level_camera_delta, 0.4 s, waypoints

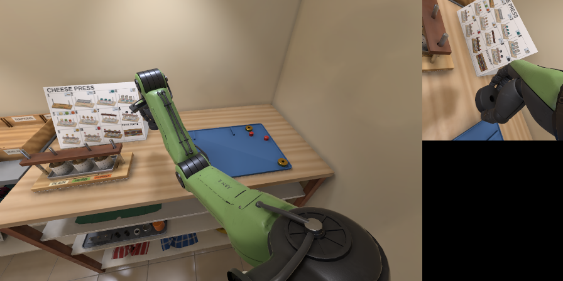R -228 371 535, 16 98 15, -76 3 65, 49, tips 16 14 124, 24 79 126, 5 78 125, -10 42 56. Base. Head -38 41. Camera 1431, 0 66 75, 100 0 0

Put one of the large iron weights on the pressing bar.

R385473460501469501485t501535491i498481497m501482495r500501499 B500500500 E501500
